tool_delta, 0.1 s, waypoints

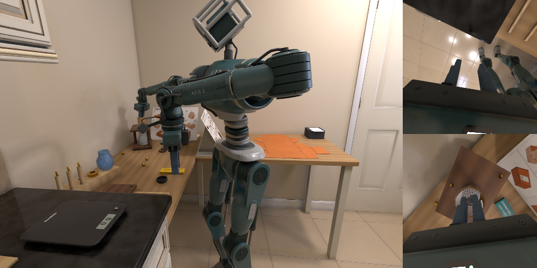R -479 306 1567, -23 96 17, 62 1 78, 11. L -86 265 570, 1 100 0, -5 0 100, 37. Base. Camera 536, -1 28 96, 100 3 0

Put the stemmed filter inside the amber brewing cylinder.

R499500505500500500489 L500499500500500499500 B500500500
